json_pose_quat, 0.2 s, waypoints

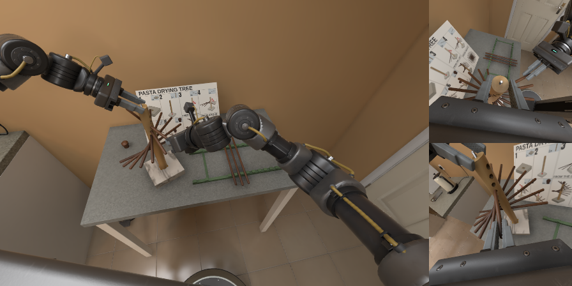R 505 212 310, 32 75 -58, 82 -53 -23, 9. L 574 324 392, 26 -72 -65, -94 -34 0, 35. Base. Head 8 48. Camera 129 11 746, 66 9 -74, 14 -99 0
{"right": {"position": [0.505, 0.212, 0.310], "rotation": [0.302, -0.805, -0.378, -0.342], "gripper": 0.009}, "left": {"position": [0.574, 0.324, 0.392], "rotation": [0.242, 0.745, -0.519, 0.344], "gripper": 0.035}, "base": [0.000, 0.000, 0.000], "head": [0.138, 0.840]}

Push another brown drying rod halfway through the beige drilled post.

{"right": {"rotation": [0.301, -0.806, -0.377, -0.343], "gripper": 0.024}, "left": {"rotation": [0.240, 0.747, -0.515, 0.346], "gripper": 0.000}}
